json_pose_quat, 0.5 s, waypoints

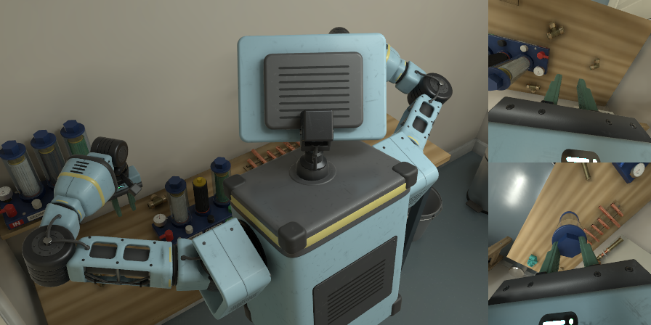R 379 -385 358, 0 1 -100, 63 78 1, 36. L 404 329 265, 0 1 -100, 0 100 1, 30. Base. Camera -500 500 1190, 63 -40 -67, -55 -84 -2
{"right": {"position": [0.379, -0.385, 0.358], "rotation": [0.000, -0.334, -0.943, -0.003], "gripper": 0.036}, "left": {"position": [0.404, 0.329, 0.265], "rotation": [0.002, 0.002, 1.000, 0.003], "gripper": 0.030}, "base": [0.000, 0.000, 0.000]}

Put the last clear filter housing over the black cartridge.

{"right": {"position": [0.387, -0.210, 0.387], "rotation": [0.003, -0.058, -0.998, -0.007], "gripper": 0.026}, "left": {"position": [0.404, 0.329, 0.264]}}
